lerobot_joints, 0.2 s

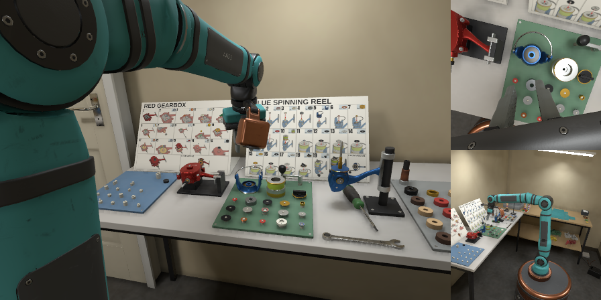R joints 4 2 101 7 67 145, 713 -19 171, 19 10 -98, 48 -88 1, 29. Base. Camera -18 -216 430, 89 31 -33, 31 -95 -7
{"j1.pos": 3.8, "j2.pos": 1.7, "j3.pos": 100.7, "j4.pos": 6.8, "j5.pos": 66.9, "j6.pos": 145.5, "grip.pos": 26, "forward.pos": 0.0, "left.pos": 0.0, "turn_left.pos": 0.0}

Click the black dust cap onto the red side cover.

{"j1.pos": -3.1, "j2.pos": 3.6, "j3.pos": 99.0, "j4.pos": 5.1, "j5.pos": 67.9, "j6.pos": 150.9, "grip.pos": 26, "forward.pos": 0.0, "left.pos": 0.0, "turn_left.pos": 0.0}
